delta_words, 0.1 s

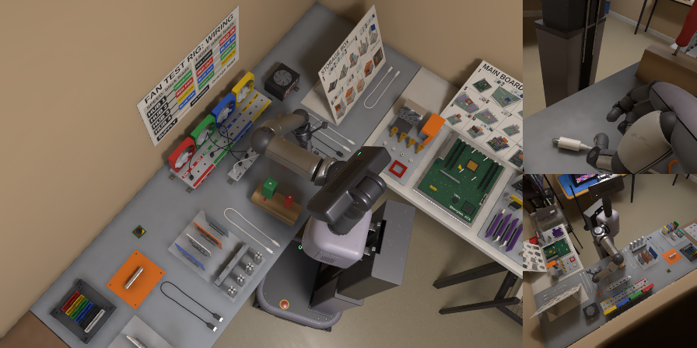R 294 1589 673, 56 81 -17, -29 0 -96, 9, tips 14 25 91, 15 55 92, 5 37 62, -8 34 56. Base. Camera 2443, 4 93 36, 100 -5 0

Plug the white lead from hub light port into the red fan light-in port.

R right 2 down 3 near 1 ccw 4t500500500i499499500m500500499r500500500 B500500500
